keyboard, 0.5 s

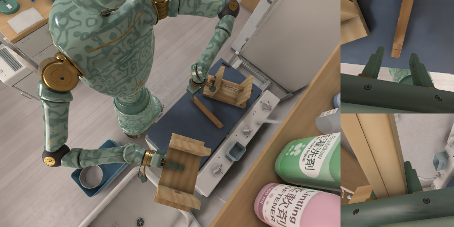R 94 691 -19, 96 0 -27, 0 100 0, 26. L 208 848 376, 12 98 -12, -75 1 -66, 46. Base. Camera 1776, 7 95 29, 100 -7 0

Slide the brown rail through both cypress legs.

R> x10 L> a7 r2 w8 i1 j1
